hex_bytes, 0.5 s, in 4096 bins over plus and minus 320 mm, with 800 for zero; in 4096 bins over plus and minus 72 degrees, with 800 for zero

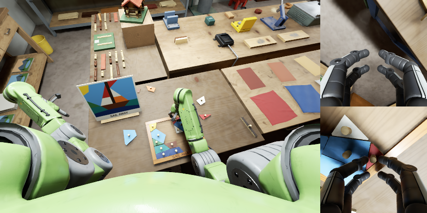R 112 746 317, 0 100 0, -88 0 48, 18, tips 18 -17 147, 18 17 147, -18 16 146, -18 -16 147. L -587 672 288, 0 100 0, 87 0 -49, 17, tips 18 17 146, 18 -16 146, -18 -16 146, -18 16 146. Base. Head 0 62. Camera 782, 0 88 47, 100 0 0

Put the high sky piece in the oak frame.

82F8317567FF8007F1DB88008008008008008008008097FF8007F8800800800800800800800DCC800800800800800800800800800800800800800800800800800
